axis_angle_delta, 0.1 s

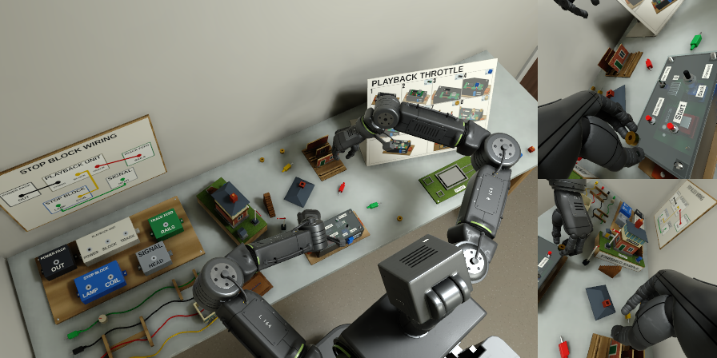R 500 -267 1040, -1 -1 -100, 50 86 -2, 8, tips 13 25 104, 13 54 105, 5 36 63, -8 34 56, -17 33 50. L 414 -85 928, -2 1 -100, -74 68 2, 19, tips 13 -23 105, 20 -55 105, 5 -55 106, -8 -34 54, -18 -34 48. Base. Camera 67 393 2256, 37 -32 -87, -64 -77 2

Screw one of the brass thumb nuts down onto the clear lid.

right position: 0.0 -0.1 0.0; gripper: 0.8; thumb: 0.0 0.0 0.0; index: 0.0 0.0 0.0; middle: 0.0 0.0 0.0; ring: 0.0 0.0 -0.1; little: 0.0 0.0 -0.1
left position: 0.2 -0.3 0.1; rotation: -0.01 -0.02 1.00 36.6; gripper: 1.1; thumb: 0.0 -0.5 -0.1; index: 0.0 0.3 0.0; middle: 0.0 0.5 -0.1; ring: 0.0 0.0 0.1; little: 0.1 0.1 0.1
